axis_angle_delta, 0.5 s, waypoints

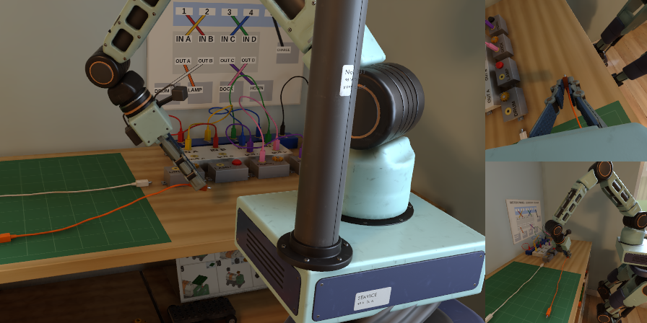R 424 123 78, -11 -58 -81, -98 17 0, 12. Base. Camera -597 453 501, 87 -37 -34, -37 -93 6

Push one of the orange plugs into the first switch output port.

position: 6.6 -1.8 3.7; rotation: 0.80 -0.28 -0.53 34.6; gripper: 0.7
